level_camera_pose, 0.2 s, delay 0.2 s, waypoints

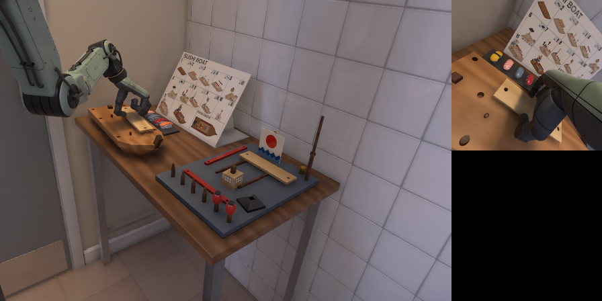R -312 466 1101, -7 99 -10, 80 12 59, 28, tips 23 24 129, 22 89 131, 8 54 76, -13 52 68. Base. Camera 1372, 5 46 89, 100 -10 0
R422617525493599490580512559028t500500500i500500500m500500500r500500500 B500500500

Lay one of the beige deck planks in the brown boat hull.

R422616525495599488579511560013t500508497i501493498m500499501
